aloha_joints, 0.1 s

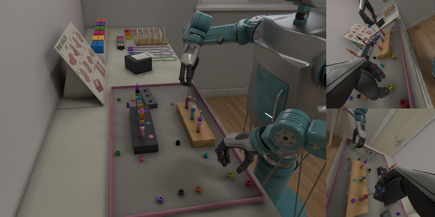R joints 79 40 -53 131 69 -86 31, 439 -82 155, 0 1 -100, 65 76 1, 8, tips 15 36 124, 24 58 125, 6 60 125. L joints 33 84 -30 136 85 -50 -9, 392 256 55, 0 0 -100, -57 82 0, 26, tips 15 -26 124, 24 -67 126, 6 -68 125. Torso joints 204. Base. Camera 686 693 547, -17 -83 -54, -98 18 3
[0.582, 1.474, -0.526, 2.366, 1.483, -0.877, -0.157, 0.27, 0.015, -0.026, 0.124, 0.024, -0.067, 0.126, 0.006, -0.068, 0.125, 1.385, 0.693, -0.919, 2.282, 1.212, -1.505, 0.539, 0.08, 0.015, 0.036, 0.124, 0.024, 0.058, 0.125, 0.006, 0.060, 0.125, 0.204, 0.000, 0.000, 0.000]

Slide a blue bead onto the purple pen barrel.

[0.582, 1.474, -0.526, 2.366, 1.483, -0.877, -0.157, 0.28, 0.015, -0.026, 0.124, 0.024, -0.068, 0.126, 0.006, -0.068, 0.125, 1.376, 0.692, -0.925, 2.295, 1.199, -1.504, 0.550, 0.00, 0.015, 0.047, 0.121, 0.023, 0.053, 0.123, 0.006, 0.053, 0.122, 0.204, 0.000, 0.000, 0.000]
